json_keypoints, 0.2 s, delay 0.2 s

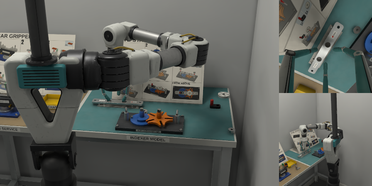R 478 -184 46, 0 0 -100, -99 15 0, 62, tips 0 -37 200, 32 19 199, -32 19 200. Base. Camera -999 -286 766, 90 0 -43, -1 -100 -2
{"arm": {"points": [477.8, -183.9, 166.0, 518.2, -189.9, 46.0, 437.4, -177.5, 46.0], "thumb": [0.0, -37.1, 199.5], "index": [32.2, 18.7, 199.4], "middle": [-32.3, 18.7, 199.8]}, "base": [0.0, 0.0, 0.000]}

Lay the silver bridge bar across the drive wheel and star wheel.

{"arm": {"points": [478.4, -184.0, 155.1, 519.2, -190.2, 35.2, 438.0, -177.7, 35.1], "thumb": [0.0, -37.3, 199.5], "index": [32.2, 18.3, 199.4], "middle": [-32.0, 19.1, 199.7]}, "base": [-0.3, 0.0, 0.000]}
